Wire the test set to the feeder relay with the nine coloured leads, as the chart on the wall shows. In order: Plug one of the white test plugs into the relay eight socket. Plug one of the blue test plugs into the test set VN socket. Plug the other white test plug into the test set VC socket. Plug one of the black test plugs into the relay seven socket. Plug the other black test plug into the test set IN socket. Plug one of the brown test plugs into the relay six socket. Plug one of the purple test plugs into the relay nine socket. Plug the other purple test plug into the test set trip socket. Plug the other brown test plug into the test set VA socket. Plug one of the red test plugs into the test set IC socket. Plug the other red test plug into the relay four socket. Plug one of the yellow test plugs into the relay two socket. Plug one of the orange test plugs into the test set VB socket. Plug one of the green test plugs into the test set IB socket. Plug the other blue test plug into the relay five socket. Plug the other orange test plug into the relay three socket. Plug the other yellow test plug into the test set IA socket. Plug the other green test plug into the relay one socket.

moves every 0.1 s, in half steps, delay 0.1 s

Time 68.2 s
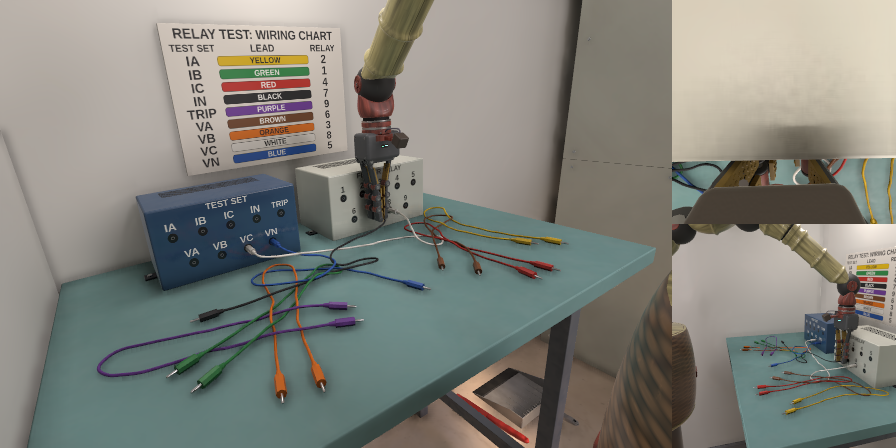C518 R521562455500600499585501553013e551434371

hold
hold
hold
R500490494
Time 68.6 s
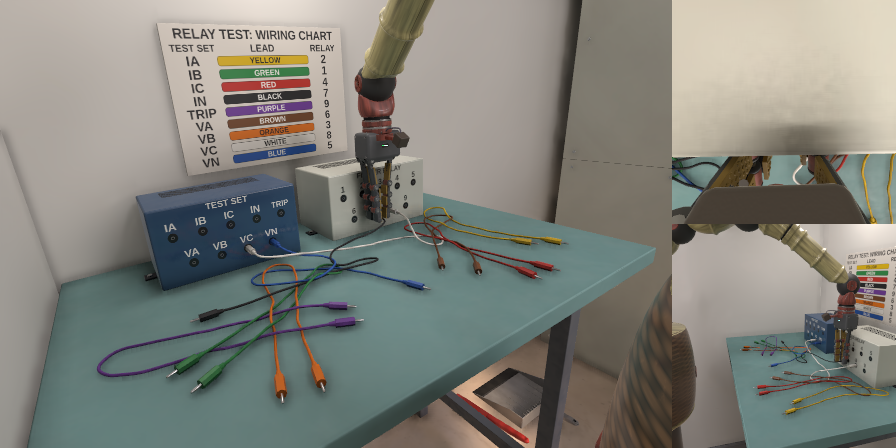C518 R521562455500600499585501553022e551434371

R502474486
R495458472501498498520
R476444448501494498500
R452444423500484500500
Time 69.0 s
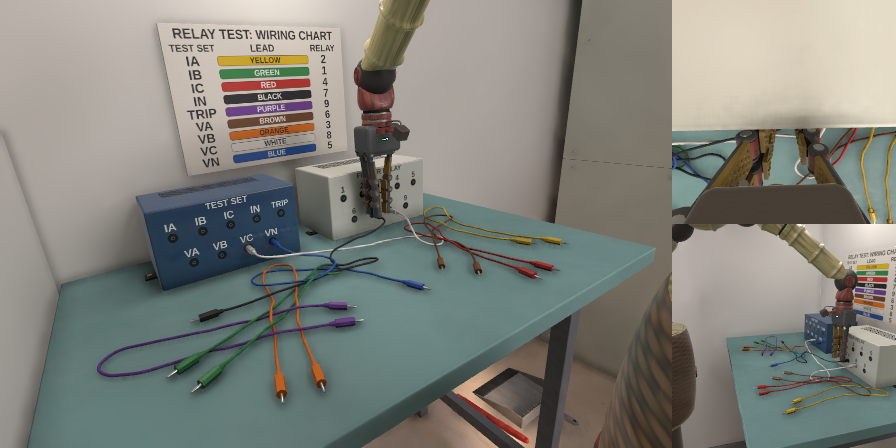C518 R520557452500600499584500554022e551430369

R431454408500468500500
R418470400500452500500
R413484399500442500500
R410490400500438500500
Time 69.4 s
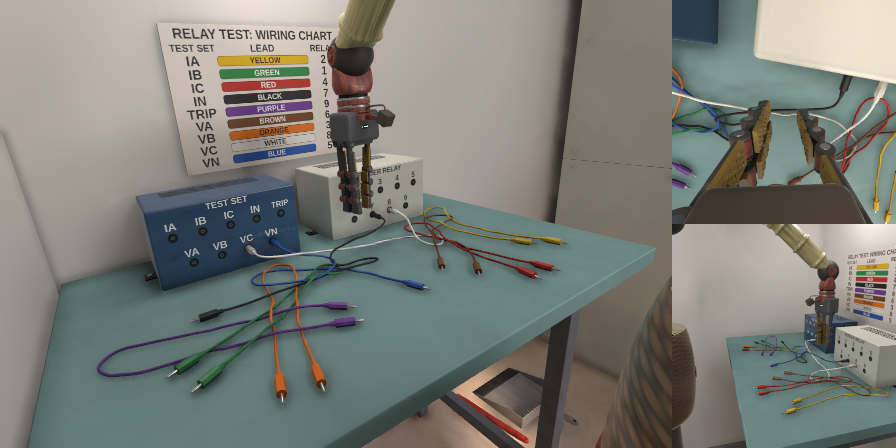C518 R506550434500600500569500573035e545419358

R410496400498438499500
R410498402498438501500
R412500403499438502500
R412504403499436502500
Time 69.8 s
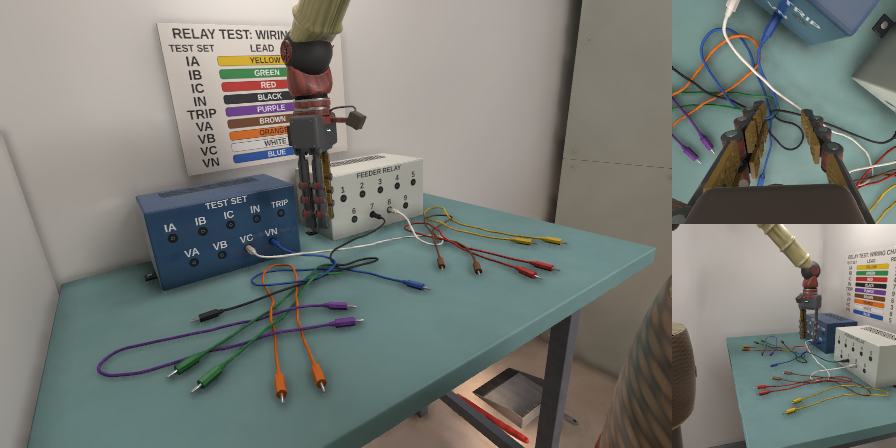C518 R488549415501600500532500595042e536414348

R409506404499436502500
R409512406498438501500
R411516407498438501500
R410520409499440502500
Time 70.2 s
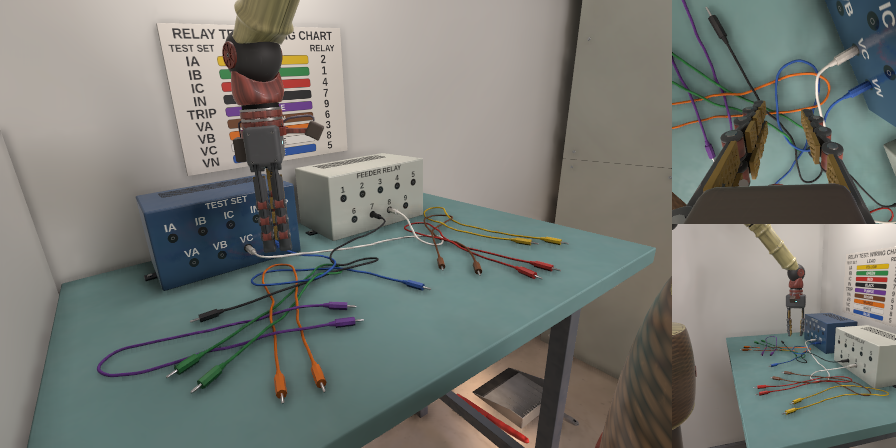C518 R469552396501600500489500599042e527413338

R412524409499448502500
R420528417499460502500
R441530439499476502500
R466526462499490502500
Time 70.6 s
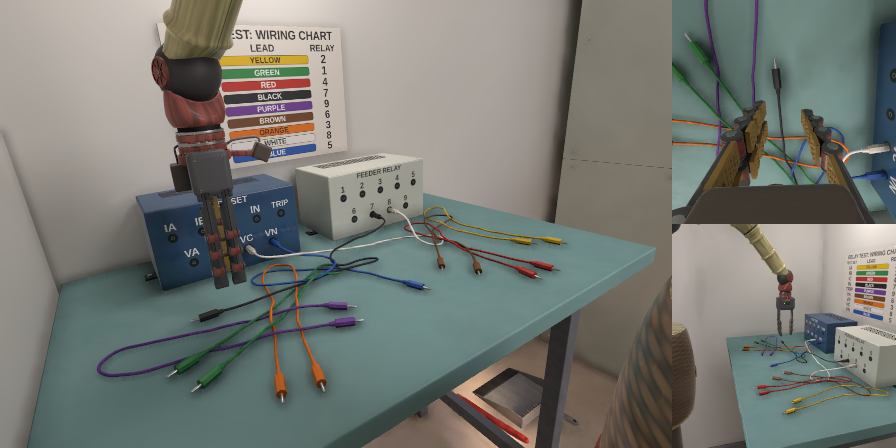C518 R451557379500600501457500590042e516417331

R486516484
R499508496
hold
hold
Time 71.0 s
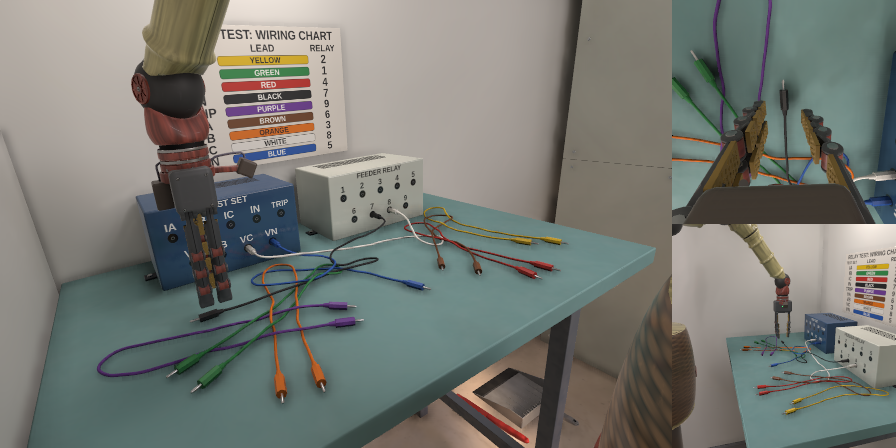C518 R448561376500600501455499589042e512420329

hold
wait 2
R504496501
hold
R504496501
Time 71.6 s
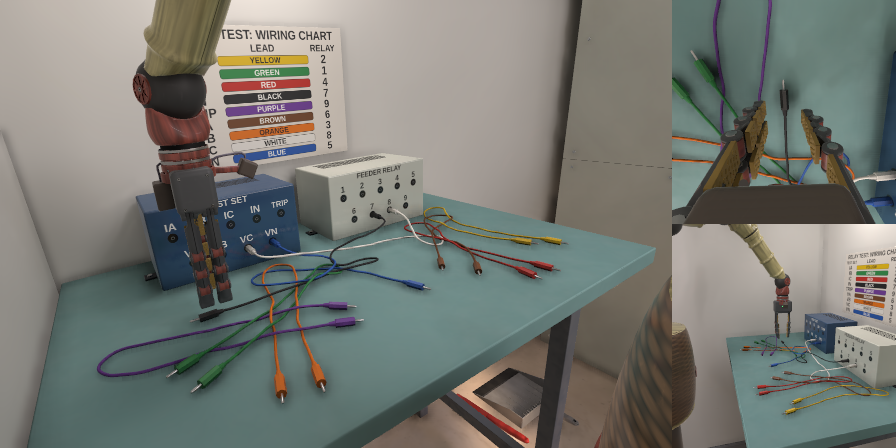C518 R448561376500600501455499589042e512420330

hold
hold
R502520501500498500480
R500542500
R501548498498498499500
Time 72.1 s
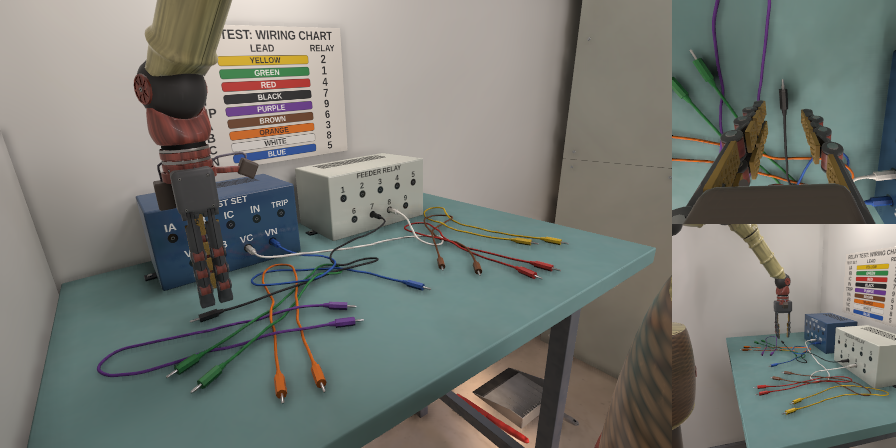C518 R448562376500600501454499589042e512420330

R500530500
R502514501
R504508499
R504502499
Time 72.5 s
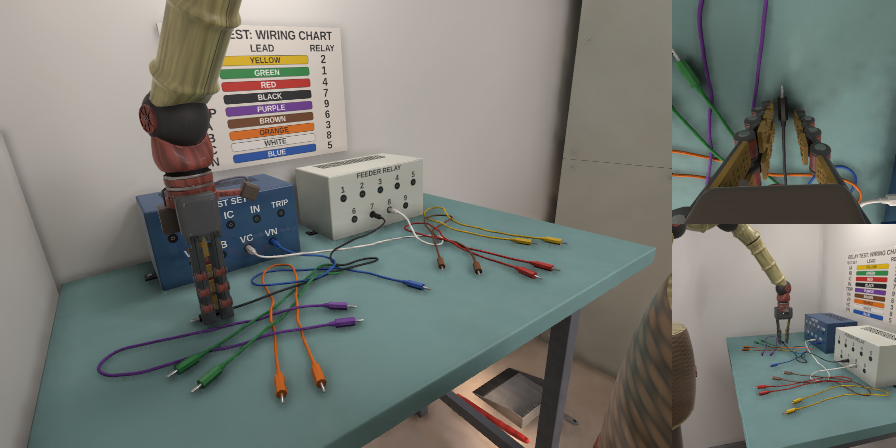C518 R447570376500600500454500589021e509426332

R502500499
R502500499500500500478
hold
hold
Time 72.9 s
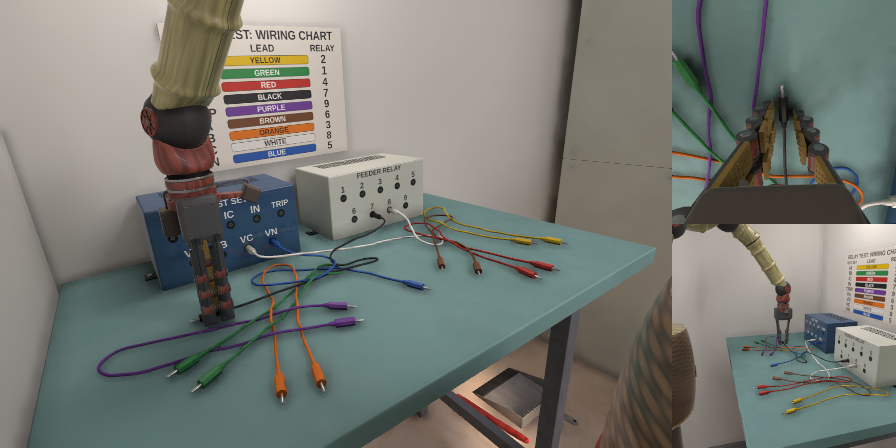C518 R447571376500600500454500589022e509426332

hold
hold
hold
hold
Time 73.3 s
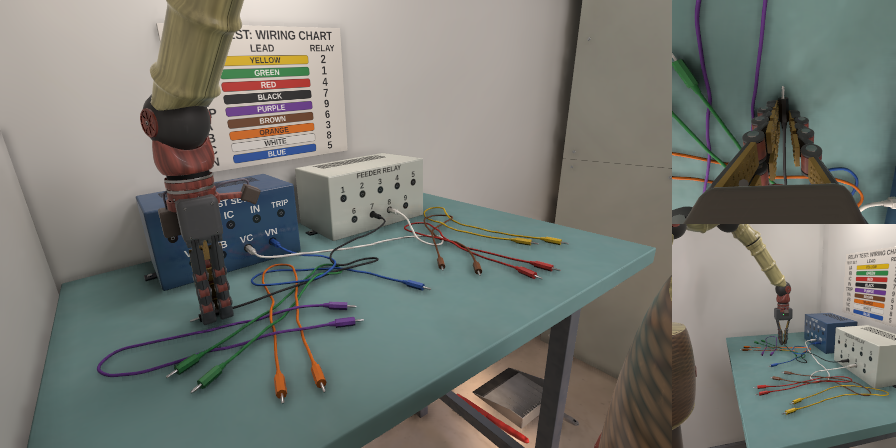C518 R447571376500600500454500589011e509426332

hold
hold
hold
R506472502500504500500
R509446506500512500500
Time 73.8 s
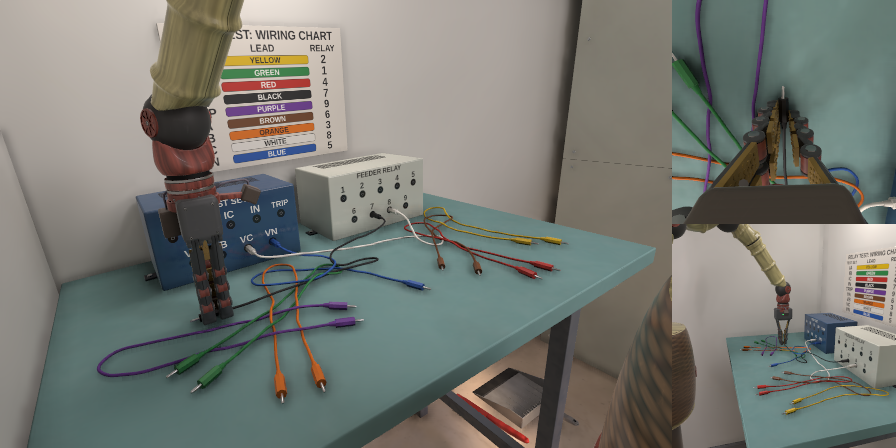C518 R447571376500600500454500589010e509426332

R515424520500536500500
R527426530500562500500
R535436542500576500500
R536448546500580500500
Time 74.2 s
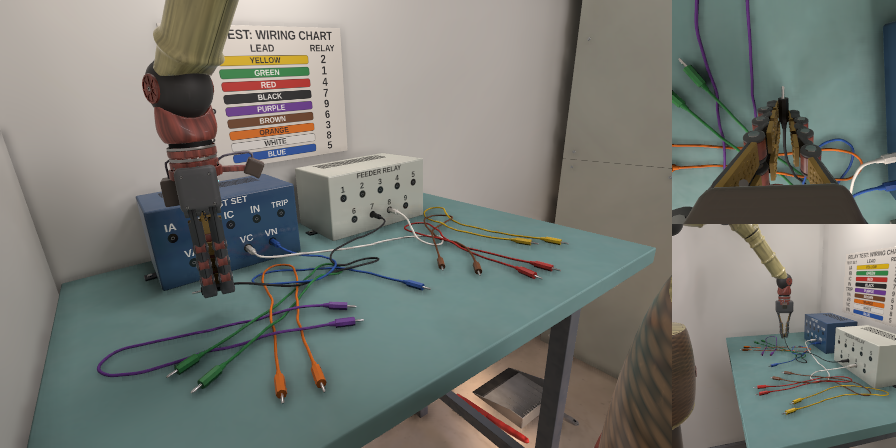C518 R450559379500600500475500597010e514419331

R538460553498580499500
R539466558500580500500
R540472560500580500500
R540476562502580501500
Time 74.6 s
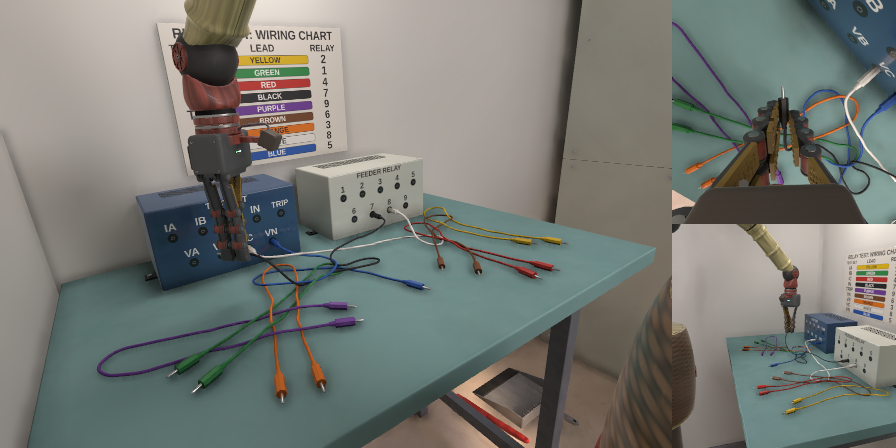C518 R457551389499600500530501595010e520415335

R534482567502580501500
R529486572500576500500
R516492572500558500500
R505496569502536501500
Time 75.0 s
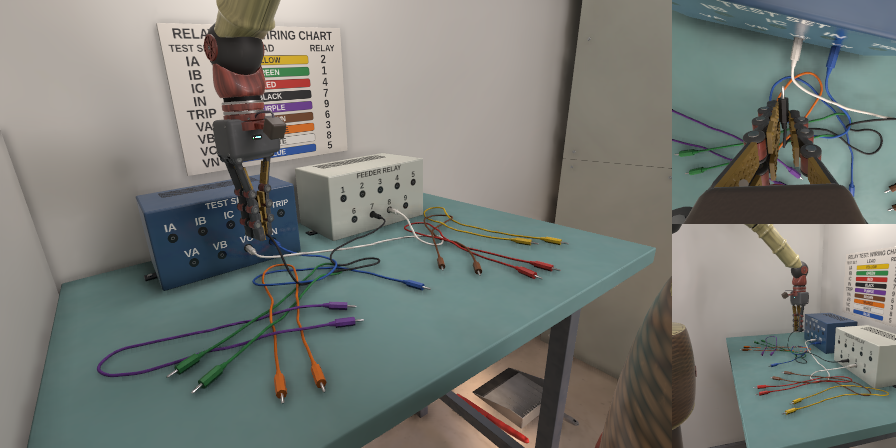C518 R464548403499600500575500566010e524416340

R498502549502516501500
R494502530
R497498512
hold
